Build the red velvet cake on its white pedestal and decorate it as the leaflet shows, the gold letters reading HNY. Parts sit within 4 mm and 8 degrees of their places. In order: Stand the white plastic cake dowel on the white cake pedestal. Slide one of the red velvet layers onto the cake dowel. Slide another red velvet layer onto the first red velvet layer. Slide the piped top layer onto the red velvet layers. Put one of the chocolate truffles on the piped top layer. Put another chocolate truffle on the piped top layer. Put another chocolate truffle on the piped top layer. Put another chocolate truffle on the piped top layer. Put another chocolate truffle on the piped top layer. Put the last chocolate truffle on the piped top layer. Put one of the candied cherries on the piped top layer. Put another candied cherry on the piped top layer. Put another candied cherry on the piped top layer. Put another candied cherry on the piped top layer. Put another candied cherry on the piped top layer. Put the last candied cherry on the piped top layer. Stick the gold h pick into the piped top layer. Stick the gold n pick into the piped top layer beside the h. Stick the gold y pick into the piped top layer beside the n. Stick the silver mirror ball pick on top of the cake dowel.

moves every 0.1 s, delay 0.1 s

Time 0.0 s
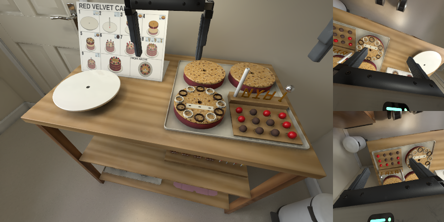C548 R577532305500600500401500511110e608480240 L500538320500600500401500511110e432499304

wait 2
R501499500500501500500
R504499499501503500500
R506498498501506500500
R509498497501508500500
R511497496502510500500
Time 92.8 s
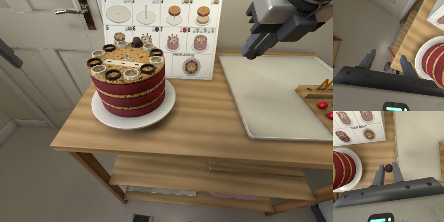C548 R541538332494589546599500513023e603494270 L405546324496597526599500515068e373524255

R436483513501482500500
R435486513500482501500e456491526
R435488514500482501500
R434492514501482500500
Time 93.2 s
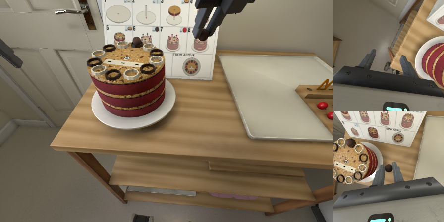C548 R516532337483589543593500537023e589491279 L405546324496597526599500515068e373524255

R434497514501482500500
R434502514501482501500
R435506514501481501500
R438511513501482500500
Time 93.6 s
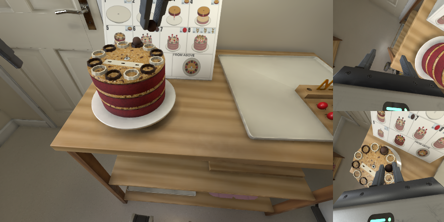C548 R486531342472589537580500561023e565493289 L405546324496597526599500515068e373524255

R444514512501485500500
R459513509501490501500
R475509506501494501500
R490504504
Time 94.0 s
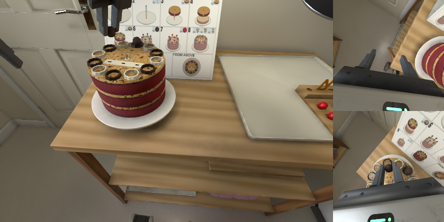C548 R463536347464589529564500577023e542501293 L405547324496597526599500515068e373524255

hold
R501500501
hold
hold
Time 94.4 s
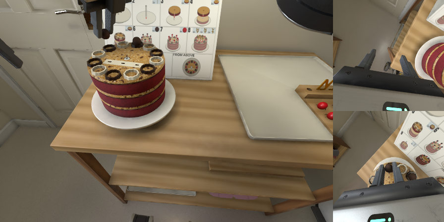C548 R460537348463588529562500578023e539502293 L405546324496597526599500515068e373525255

hold
R500504500
R500508500
R500513500
R500515501
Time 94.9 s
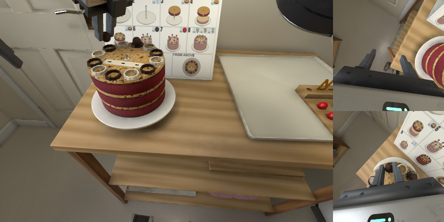C548 R460539348463588530562500578023e540503293 L405546324496597526599500515068e373525255

R501512501
R501507500500500500508
R500503500
hold
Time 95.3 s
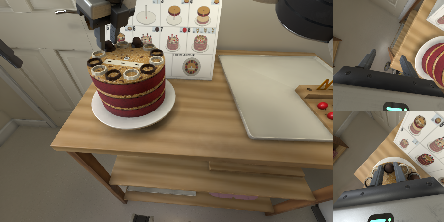C548 R460544348463588530562500578031e541505294 L405546324496597526599500515068e373525255

hold
R500499499
R500494499
R501486500
R505478499500501500500
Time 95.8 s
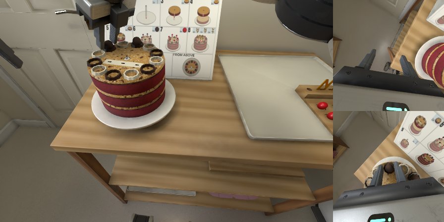C548 R460543348463588530562500578031e541505294 L405546324496597526599500515068e373525255

R512474498500503500500
R526478496500506500500
R540487493500509500500
R553497491500513500500
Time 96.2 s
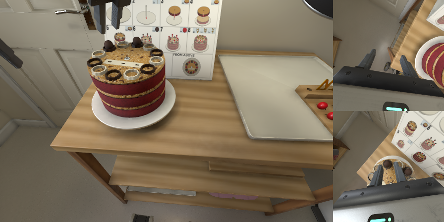C548 R468533346465588532567500574031e551498292 L405547324496597526599500515068e373525255

R561505489500515500500e560487490
R566509487499517500500e561489485
R569511486499518500500e558493481
R569510487499517499500
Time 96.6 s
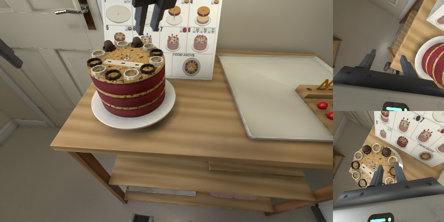C548 R495534341473588540583500556031e578493286 L405546324496597526599500515068e373525255

R569509487499517499500
R569508487499517499500
R570507487499517500504
R570506486499517500500e544507464
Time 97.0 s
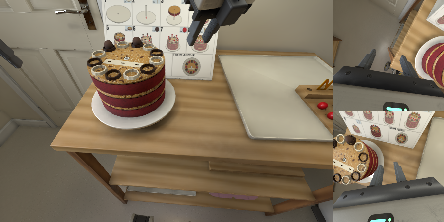C548 R525538336484588545594500533031e600495274 L405546324496597526599500515068e373525255

R570505486500517499500
R569505486500517499500
R570507486499518500500
R570509487499518499500
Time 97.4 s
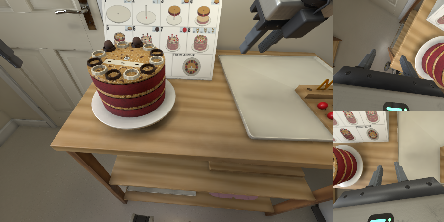C548 R556540329496588548600501508035e617502257 L405546324496597526599500515068e373525255

R569510486499517499500e525522462
R569513486499517499500e521522461
R569515486500517499500
R568518486500517500500
